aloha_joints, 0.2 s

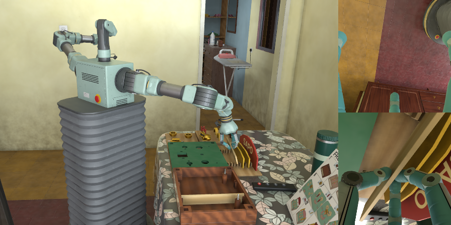R joints 77 83 -98 103 -133 77 -128, 413 -551 85, 18 -18 -97, 67 -70 26, 2, tips 0 -13 145, 5 4 142, -6 4 142. L joints -4 115 6 104 -97 102 -107, 361 502 337, 0 0 -100, 0 -100 0, 142, tips 0 82 147, 71 -41 147, -71 -41 147. Torso joints 369. Base. Camera -886 -1298 737, 70 65 -30, 68 -73 1
[-0.075, 2.006, 0.097, 1.808, -1.701, 1.788, -1.870, 1.00, 0.000, 0.082, 0.147, 0.071, -0.041, 0.147, -0.071, -0.041, 0.147, 1.344, 1.440, -1.705, 1.792, -2.326, 1.343, -2.243, 0.02, 0.000, -0.013, 0.145, 0.005, 0.004, 0.142, -0.006, 0.004, 0.142, 0.369, 0.000, 0.000, 0.000]

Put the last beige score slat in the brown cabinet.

[-0.073, 2.005, 0.096, 1.809, -1.702, 1.789, -1.869, 1.00, 0.000, 0.082, 0.147, 0.071, -0.041, 0.147, -0.071, -0.041, 0.147, 1.378, 1.600, -1.665, 1.914, -2.321, 1.513, -2.099, 0.00, 0.000, 0.001, 0.137, -0.009, -0.005, 0.131, 0.009, -0.005, 0.132, 0.369, 0.000, 0.000, 0.001]
